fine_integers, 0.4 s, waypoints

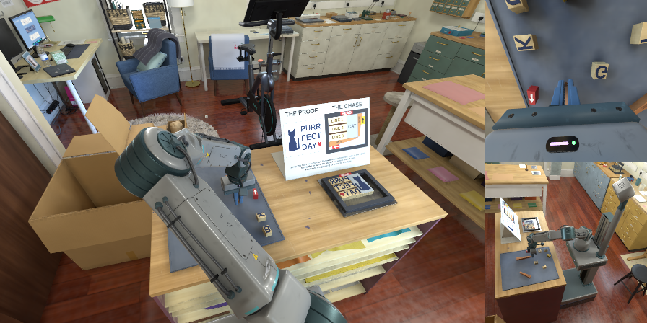R 529 -13 40, -1 0 -100, -2 100 0, 6. Base. Camera 4 126 720, 72 -21 -67, -29 -96 0
52927,-1321,3988,302,-31363,54,612,0,0,0

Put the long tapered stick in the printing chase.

52225,-5238,7203,2248,-31217,37,0,52,3,0
